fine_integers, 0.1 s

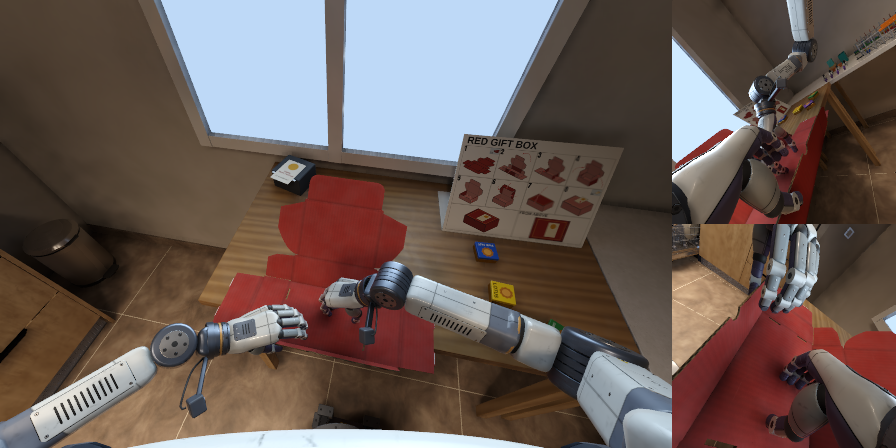R 404 -15 19, -1 -5 -100, 36 93 -5, 51, tips 15 13 125, 21 79 125, 4 81 125, -12 80 122, -27 83 109. L 321 100 82, 16 -47 -87, -28 82 -50, 53, tips 15 -12 125, 21 -79 126, 4 -80 125, -12 -80 122, -27 -82 109. Base. Head 0 50. Camera 125 0 709, 64 0 -76, 0 -100 0
40361,-1461,1897,-5706,-30876,747,5124,1511,1342,12453,2080,7881,12529,406,8052,12530,-1241,8037,12171,-2722,8267,10901,32130,10023,8223,-4884,29149,-7762,5277,1547,-1193,12485,2092,-7936,12560,413,-8005,12534,-1238,-8026,12165,-2736,-8223,10903,0,0,0,1,8715

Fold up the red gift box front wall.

40123,-1648,1077,-5652,-30774,1102,5584,1476,1417,12456,2180,8681,12529,410,8197,12609,-1241,7976,12170,-2716,8273,10901,35305,9312,8475,-4920,29445,-6840,3651,1255,-1967,12369,2092,-7951,12561,410,-8015,12538,-1290,-8030,12128,-2736,-8226,10901,6,1,-1,1,8713
